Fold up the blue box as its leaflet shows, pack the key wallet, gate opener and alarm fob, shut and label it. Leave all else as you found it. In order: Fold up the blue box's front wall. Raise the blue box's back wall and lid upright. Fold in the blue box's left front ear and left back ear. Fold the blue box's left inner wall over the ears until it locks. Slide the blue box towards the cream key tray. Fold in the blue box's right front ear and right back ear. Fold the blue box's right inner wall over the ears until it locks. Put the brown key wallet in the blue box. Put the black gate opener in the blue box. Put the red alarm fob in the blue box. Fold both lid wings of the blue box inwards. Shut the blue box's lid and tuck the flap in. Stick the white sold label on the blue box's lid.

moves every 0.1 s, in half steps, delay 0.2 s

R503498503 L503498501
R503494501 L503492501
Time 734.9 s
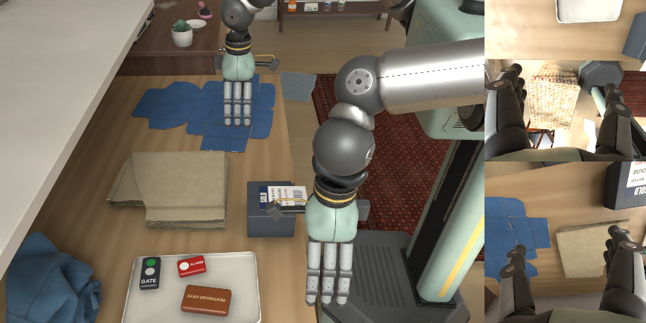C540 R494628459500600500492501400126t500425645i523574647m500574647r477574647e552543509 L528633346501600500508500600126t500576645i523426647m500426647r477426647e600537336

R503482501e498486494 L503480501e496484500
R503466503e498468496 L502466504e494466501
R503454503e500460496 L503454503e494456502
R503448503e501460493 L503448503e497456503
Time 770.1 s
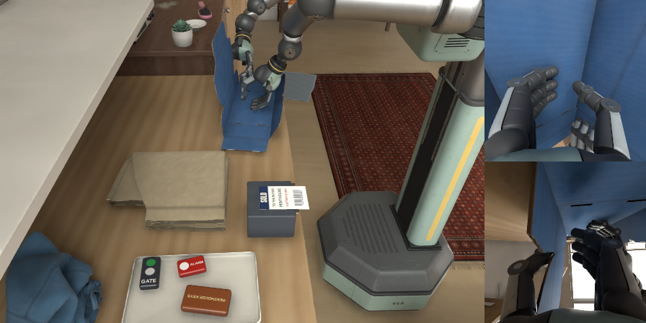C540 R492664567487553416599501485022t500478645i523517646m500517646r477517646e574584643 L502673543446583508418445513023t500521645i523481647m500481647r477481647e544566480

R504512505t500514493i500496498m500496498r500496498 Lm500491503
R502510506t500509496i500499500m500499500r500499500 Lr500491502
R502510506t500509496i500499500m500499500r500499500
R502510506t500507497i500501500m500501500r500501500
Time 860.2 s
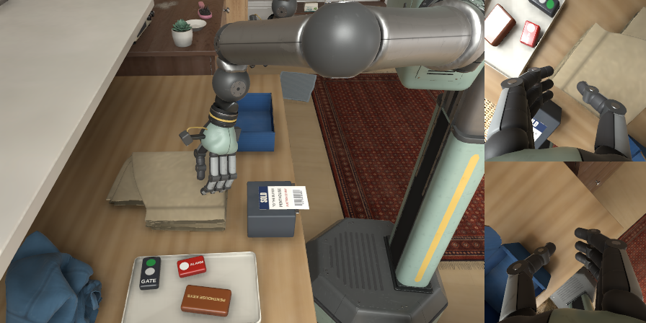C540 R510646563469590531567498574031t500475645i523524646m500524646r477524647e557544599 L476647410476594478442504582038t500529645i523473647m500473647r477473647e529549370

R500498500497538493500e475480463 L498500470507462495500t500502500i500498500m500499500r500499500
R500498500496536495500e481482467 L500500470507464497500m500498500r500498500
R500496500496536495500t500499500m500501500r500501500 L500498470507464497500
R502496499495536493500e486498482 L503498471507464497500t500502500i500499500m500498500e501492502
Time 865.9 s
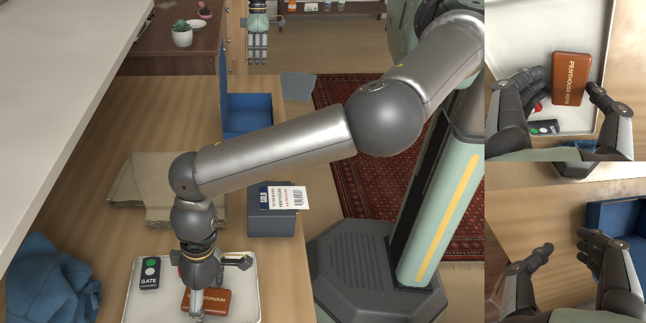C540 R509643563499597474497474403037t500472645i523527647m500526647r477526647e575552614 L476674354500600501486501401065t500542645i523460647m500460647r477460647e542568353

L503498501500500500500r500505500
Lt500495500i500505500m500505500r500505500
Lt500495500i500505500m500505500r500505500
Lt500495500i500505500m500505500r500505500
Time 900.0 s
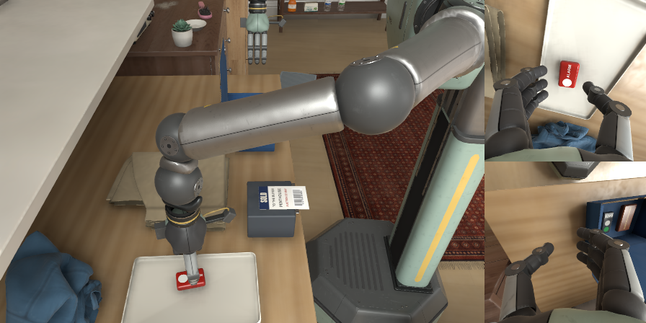C540 R509643563499597474497474403037t500472645i523527647m500526647r477526647e575552614 L468663366499600503524503403057t500538645i523464647m500463646r477464646e539562357

hold
hold
hold
hold
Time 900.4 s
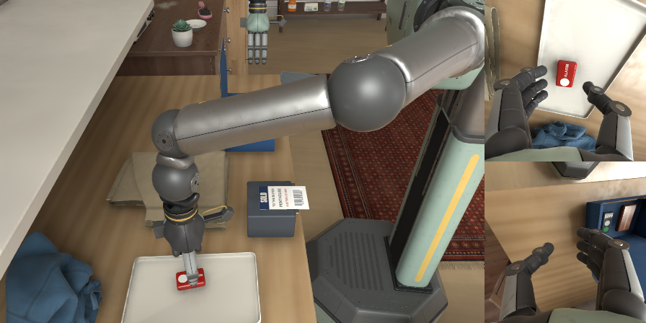C540 R509643563499597474497474403037t500472645i523527647m500526647r477526647e575552614 L468663366500600500525500403057t500538645i523463647m500463646r477463646e537562359

L503498503
L503498503
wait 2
L502504504500502500500
L502512504500504500500
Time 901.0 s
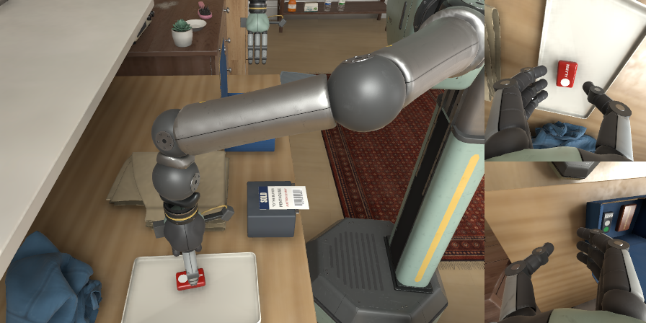C540 R509643563499597474497474403037t500472645i523527647m500526647r477526647e575552614 L468663366500600500525500403057t500538645i523463647m500463646r477463646e537562359

L502516504500504500500
L502518504500504500500
L501522502
L501528502t500499500i500501500m500501500r500501500
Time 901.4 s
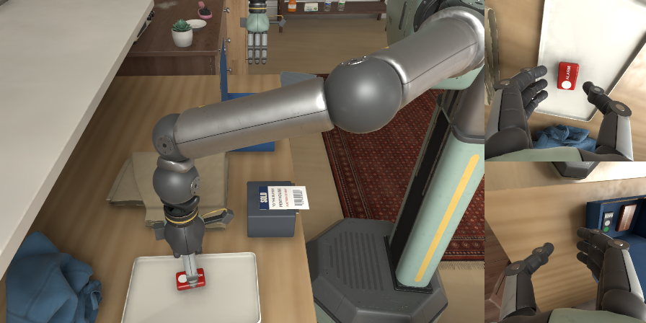C540 R509643563499597474497474403037t500472645i523527647m500526647r477526647e575552614 L468666367500600500522500403057t500538645i523463647m500463646r477463646e536564360

L501532502t500496499i500502500m500502500r500502500
L503530501t500499500i500501500m500501500r500501500
L503518501
L503504501
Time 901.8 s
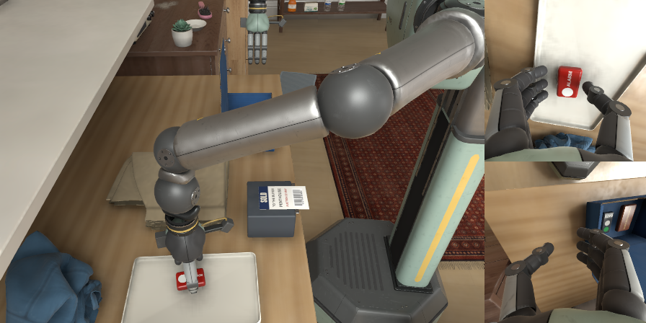C540 R509643563499597474497474403037t500472645i523527647m500526647r477526647e575552614 L468674367500600500522500402055t500536645i523464647m500464646r477464647e534567361

hold
Lt500498500i500502500m500502500r500502500
Lt500495500i500505500m500505500r500505500
hold
Lt500495500i500505500m500505500r500505500
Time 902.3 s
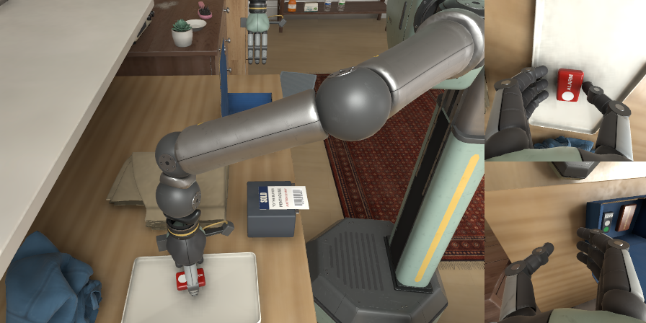C540 R509643563499597474497474403037t500472645i523527647m500526647r477526647e575552614 L468674367500600500522500402054t500537645i523465647m500465646r477465647e534568361

Lt500495500i500505500m500505500r500505500
Lt500495500i500505500m500505500r500505500
Lt500495500i500505500m500505500r500505500
Lt500495500i500505500m500505500r500505500
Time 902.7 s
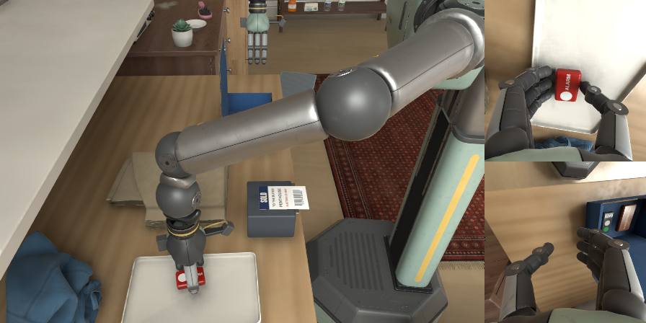C540 R509643563499597474497474403037t500472645i523527647m500526647r477526647e575552614 L468674367500600500522500402042t500532645i523472647m500472647r477472647e534568361

Lt500495500i500505500m500505500r500505500
Lt500499500i500502500m500505500r500501500
Lt500496499m500501500r500501500
Lt500491498i500503499m500502499r500503499
Lt500488497i500504499m500503499r500505499
Lm500504499
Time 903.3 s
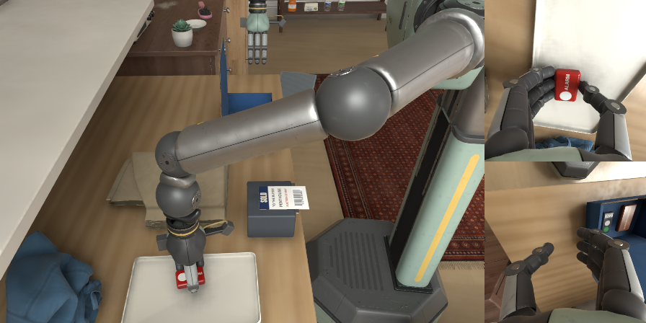C540 R509643563499597474497474403037t500472645i523527647m500526647r477526647e575552614 L468674367500600500522500402036t500529645i523475647m500475647r477475647e534567361

Lt500489497i500506499m500506499r500506499
Li500506498
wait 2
L502496499
L502480499
L502462499
L503452501
L504454500
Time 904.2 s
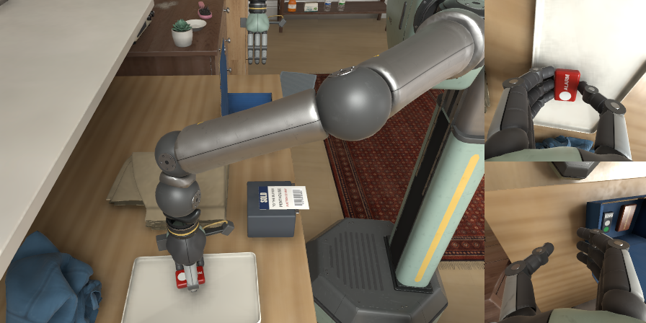C540 R509643563499597474497474403037t500472645i523527647m500526647r477526647e575552614 L468672367500600500522500402036t500528645i523475646m500475647r477475647e535566360

L503470501
L503488501500502500500
hold
hold
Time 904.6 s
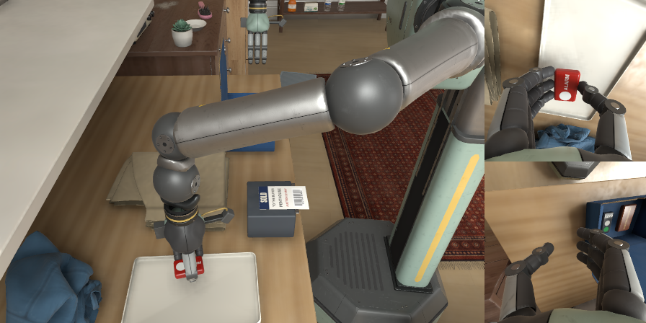C540 R509643563499597474497474403037t500472645i523527647m500526647r477526647e575552614 L468664367500600500522500402036t500528645i523475646m500475647r477475647e536563359

L515464530505500511500
L528432562507502521500e561472448
L537426576507504521500
L537444582506506515500
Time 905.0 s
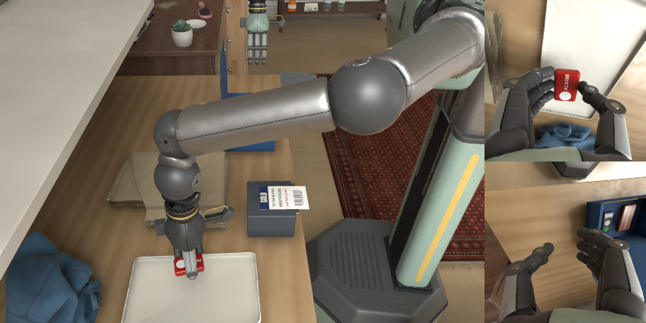C540 R509643563499597474497474403037t500472645i523527647m500526647r477526647e575552614 L470660371495600502521503402036t500528645i523475646m500475647r477475647e544560353

L535468592
L536488600501506497500
L538498604498506494500
L540498605498506494500e456484539
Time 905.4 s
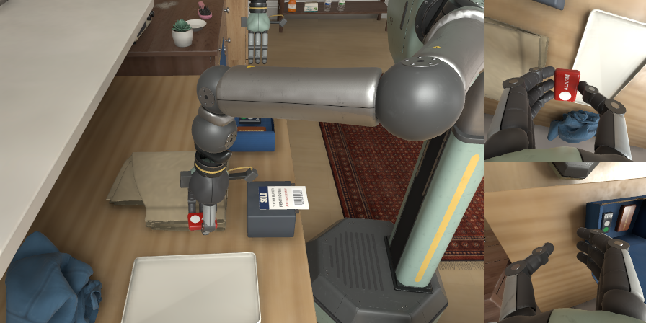C540 R510643563499597474497474403037t500472645i523527647m500526647r477526647e575552614 L476650388485599506517508402036t500528645i523475646m500475647r477475647e549559349

L542498604497506493500
L540498600497506493500
L542500604499506494500
L539500603499506494500
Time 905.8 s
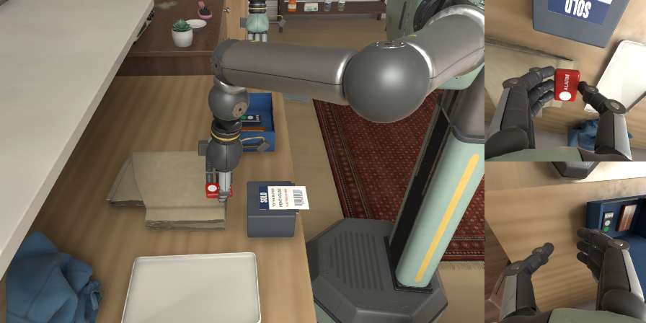C540 R509643563499597474497474403037t500472645i523527647m500526647r477526647e575552614 L484649410490599504513505401036t500528645i523475646m500475647r477475647e540556356

L539498603497506493500e443486574
L540498605497506493500e445470584
L539498603498506494500e451474588
L537500602498506494500e455486593
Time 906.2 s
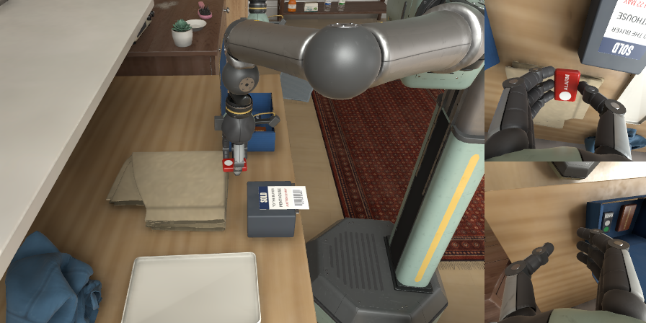C540 R509643563499597474497474403037t500472645i523527647m500526647r477526647e575551614 L493650433495600502509503400036t500528645i523475646m500475647r477475647e528554370

L531500604498506496500e458496596
L525500605498504496500e464502598
L517502606501504497500e470502604
L509502607502506499500e480486606
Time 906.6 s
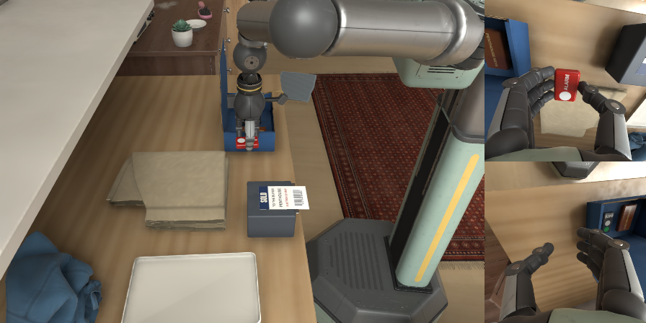C540 R509643563499597474497474403037t500472645i523527647m500526647r477526647e575552614 L501650459499600500504500400036t500528645i523475646m500475647r477475647e516550396

L503502605500506500500e487486608
L502502606500504500500e492500610
L502504606502504499500e498512607
L502504601503504501500
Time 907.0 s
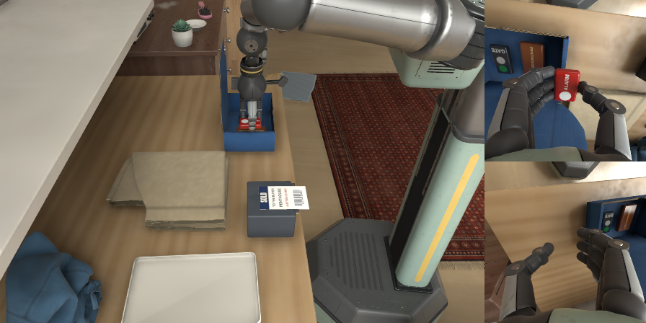C540 R509643563499597474497474403037t500472645i523527647m500526647r477526647e575552614 L502651480500600500500500400036t500528645i523475646m500475647r477475647e514548414

L502500562
hold
L502498495
hold
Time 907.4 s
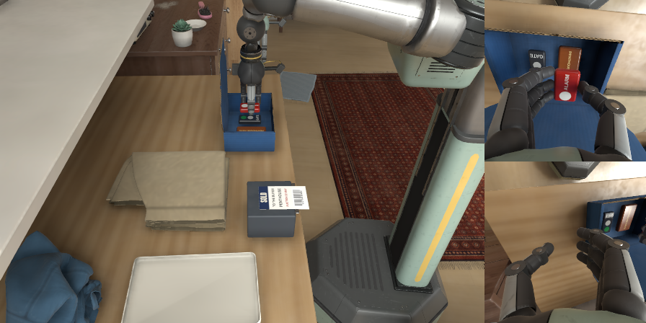C540 R509643564499597474497474404037t500472645i523527647m500526647r477526647e575551614 L502651501500600500498500400036t500528645i523475646m500475647r477475647e514550433

hold
hold
L501498497
hold
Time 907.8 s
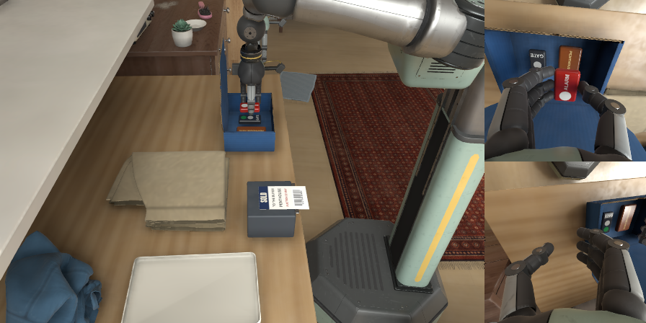C540 R509643563499597474497474403037t500472645i523527647m500526647r477526647e575551613 L502652500500600500498500400036t500528645i523475646m500475647r477475647e514550433

hold
Li500505499m500506498r500506498
hold
hold
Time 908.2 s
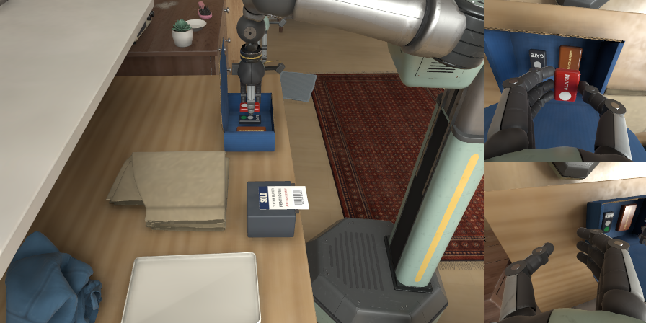C540 R509643564499597474497474403037t500472645i523527647m500526647r477526647e575551614 L502651500500600500498500400036t500528645i523475646m500475647r477475647e514550432

L501532497
L500562496500502500500
L502566495
L500556496
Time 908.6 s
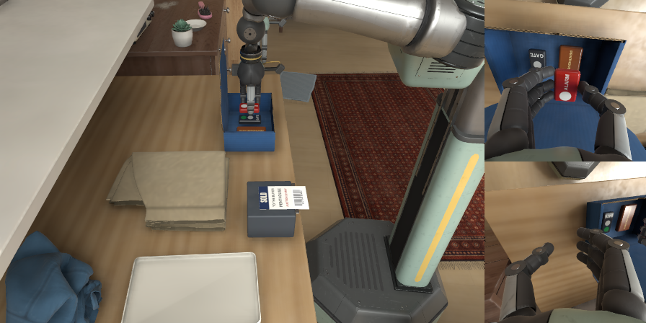C540 R509643563499597474497474403037t500472645i523527647m500526647r477526647e575551614 L502654500500600500498500400035t500529645i523475647m500475646r477475647e513552433

L501544497
L501532497e501518513
L503518497
hold
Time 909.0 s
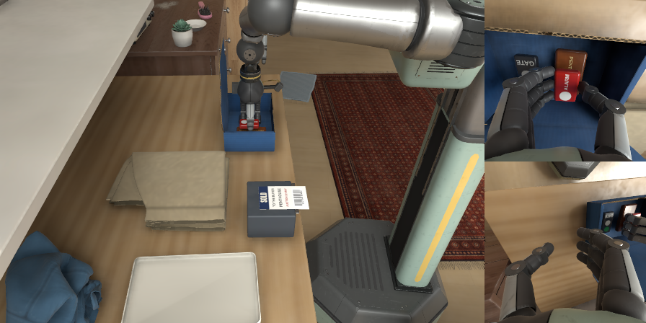C540 R509643563499597474497474403037t500472645i523527647m500526647r477526647e575551614 L502668499500600500497500400035t500529645i523475647m500475646r477475647e513561435

hold
hold
hold
Lt500492498i500504499m500504499r500505499
L502498499t500497500i500501500m500501500r500502500
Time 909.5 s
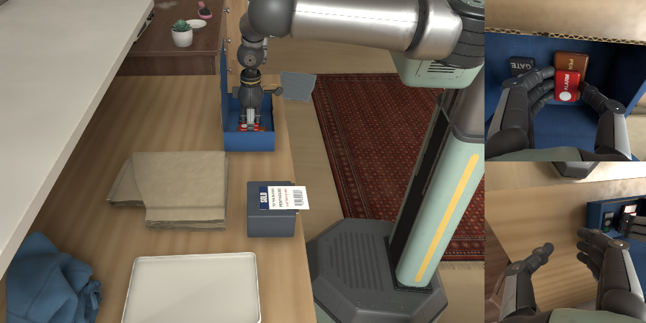C540 R509643563499597474497474403037t500472645i523527647m500526647r477526647e575551614 L502670499500600500497500400037t500529645i523475647m500475647r477475647e513561435

Lt500501500i500499500m500499500r500499500
hold
Lt500501500i500499500m500499500r500499500
Li500499500m500499500r500499500
Lt500503500i500497500m500497500r500497500
Lt500506500i500494500m500494500r500494500
Lt500505500
Lt500502500
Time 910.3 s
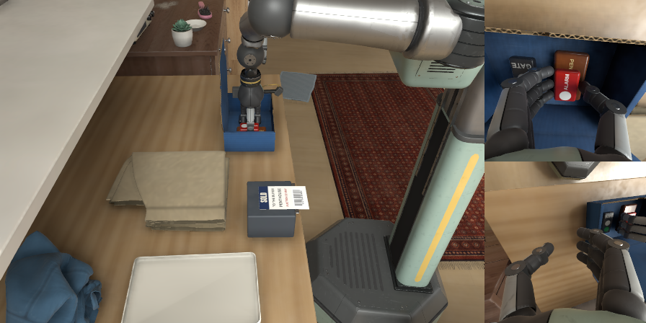C540 R509643563499597474497474403037t500472645i523527647m500526647r477526647e575551614 L502670499500600500497500400041t500531645i523472647m500472647r477472647e513561435

hold
hold
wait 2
L501492497i500499500m500499500r500499500
L501458497
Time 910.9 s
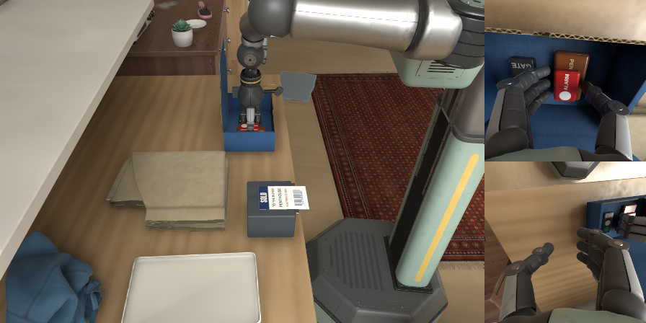C540 R509643563499597474497474403037t500472645i523527647m500526647r477526647e575551614 L502670499500600500497500400049t500535645i523468647m500468647r477468647e513561435

L503424497
L502414495502498499500
R503496497499502498500 L502420490501494497500
R501496497496512491500 L502442480505486491500
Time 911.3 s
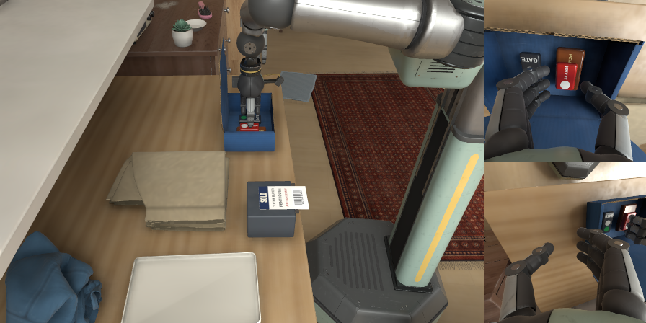C540 R509643563499597474497474403037t500472645i523527647m500526647r477526647e575551614 L502657499500600501498501400050t500535645i523467647m500467647r477467647e513554432

R498494496494522481500 L501464467509478485500i500501500m500501500r500501500e497490442
R498494494492526477500 L502482458511474480500e497502432
R498494494492528477500 L500486454513472479500t500499500
R501494497491528478500 L503488455514470481500
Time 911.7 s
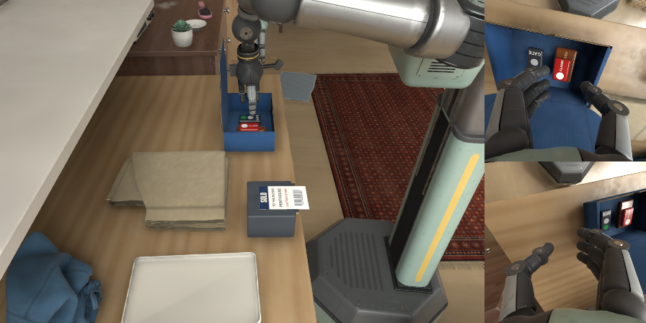C540 R509642563505595471483472406037t500472645i523527647m500526647r477526647e573551612 L502648494507600506510505401050t500535645i523467647m500467647r477467647e513550424

R501492497490528476500 L503488455514468481500t500498500i500501500m500501500r500501500
R501492497492526477500 L505488455513470479500
R498492496492528477500 L502490454513470479500i500502500m500502500r500502500
R500494496491528478500 L502490454513472479500
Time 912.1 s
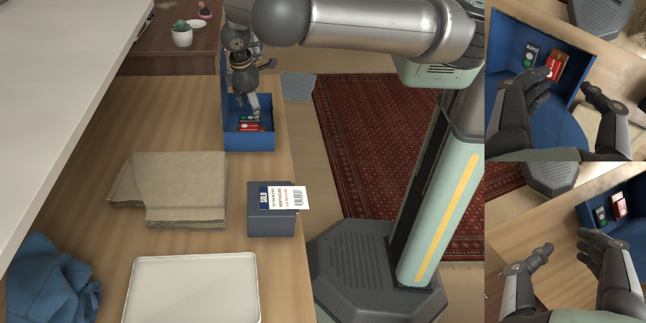C540 R509641563516591461456471415037t500472645i523527647m500526647r477526647e568553610 L503645484520596521537512408047t500533645i523468647m500468647r477468647e514555402

R501496497491526478500 L502490454513470479500t500498500i500502500m500502500
R501494497492526477500 L502488454514470481500
R501494497492528477500e481500486 L505488455514470481500r500501500
R501494497491528478500 L505490455513470479500i500501500m500501500
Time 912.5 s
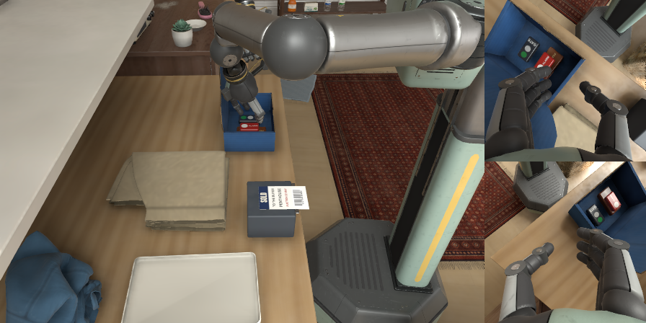C540 R509640562521585453437475426037t500472645i523527647m500526647r477526647e566555609 L503643476527590534556513418045t500532645i523470647m500470647r477470647e517559389

R499494498491528478500 L505490455513470479500t500498500i500501500m500501500r500502500
R501494497492526477500e485506491 L503490455514470481500
R501494497491526478500 L503490455514470481500i500502500m500502500r500502500
R497494497489526479500e489508494 L503490455516472480500
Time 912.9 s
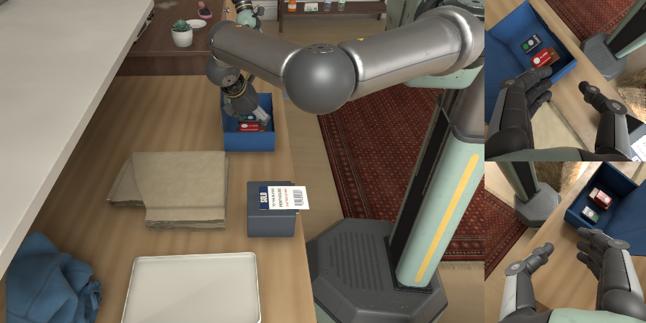C540 R508639562525578442419483443037t500472645i523527647m500526647r477526647e564556608 L504641466530582549575511435043t500531645i523471647m500471647r477471647e525565373

R496498500489526479500 L500490459516472480500t500498500i500502500m500502500r500502500
R488498498486524482500 L492494466516472482500
R482502499482526484500r500499500 L484498472519472483500t500497500i500502500m500502500r500502500
R474504500478524485500t500501500i500499500m500499500 L475502478522474486500t500496499
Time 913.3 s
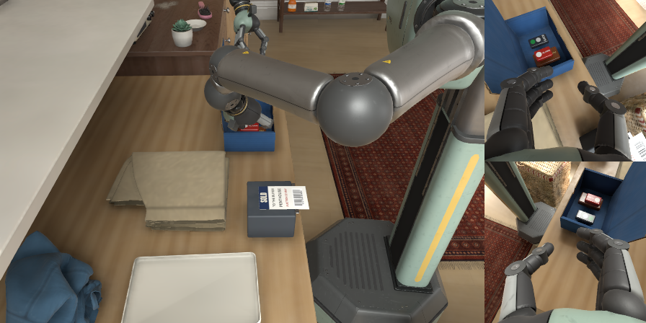C540 R506638561524567430407494463037t500472645i523527647m500526647r477526647e562559607 L503639457528569566590505457039t500529645i523473647m500473647r477473647e537571358

R468506501477522488500t500502500i500498500r500498500 L470502485525476487500t500497500i500502500m500502500r500502500e522522480
R458508498475522491500t500503500e474534481 L462506492528476488500t500497499e517526488
R454508498472522495500t500507498i500496499m500496499r500496499 L454508498529478492500t500498500i500502500m500502500r500502500
R455508502472522495500t500502500i500498500m500498500r500498500 L452510501530478494500t500497500
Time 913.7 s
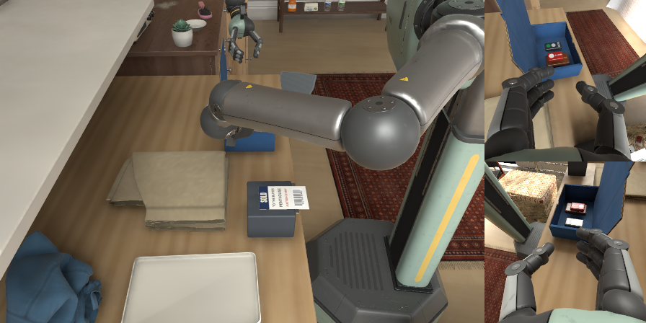C540 R500639561517554418402499479035t500473645i523526647m500526646r477525647e559564605 L497639454522556580596501473034t500526645i523474647m500474647r477475647e543574353

R455510502472522495500t500505499i500497500m500497500r500497500 L451510503532478493500t500494498i500503499m500503499r500503499
R454510500470522495500t500500501i500500501m500500501r500500501 L451510503531478491500t500499500i500502500m500502500r500502500
R456510499472520495500t500502500i500499500m500499500r500499500 L455510502529478492500t500497500i500502500r500502500
R473506498483514496500t500499501m500499500 L472508501518486497500t500501500
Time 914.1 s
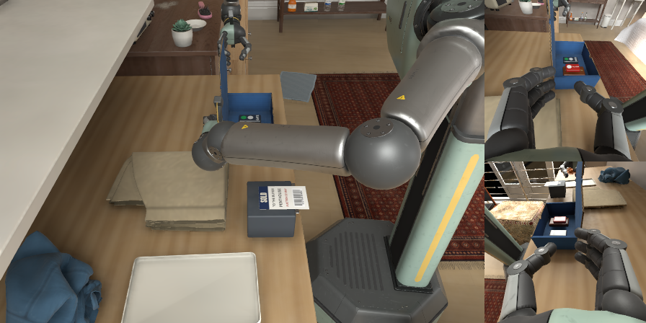C540 R489641561505534406400501495028t500477644i523523646m500523646r477522647e554574600 L485641454510535593599499489028t500523644i523477646m500477646r477477646e545583353

Lt500501500
hold
hold
hold
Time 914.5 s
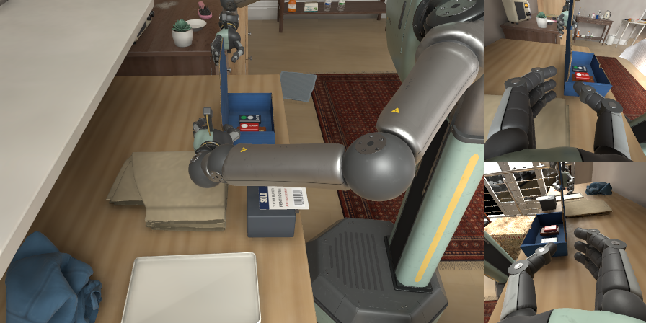C540 R483642560498524403400503503028t500477645i523522646m500522647r477522647e551582596 L480642455504524597600497497028t500523644i523478647m500477647r477478647e546590354

hold
hold
R503498497
hold
